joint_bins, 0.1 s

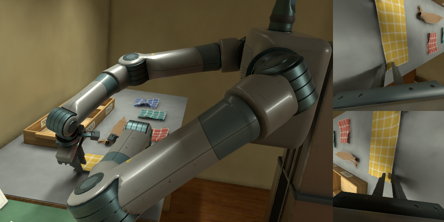R joints 78 -4 -106 65 75 -102 -108, 621 -26 28, 0 -53 -85, 1 85 -53, 22. L joints 57 34 -90 126 55 -59 92, 399 -25 26, -1 -54 -84, -1 -84 54, 22. Torso joints 747. Base. Camera 253 895 604, 9 -94 -34, -99 -13 10

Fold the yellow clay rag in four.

130 136 134 140 130 131 134 54 136 125 127 129 137 119 127 55 128 128 128 128
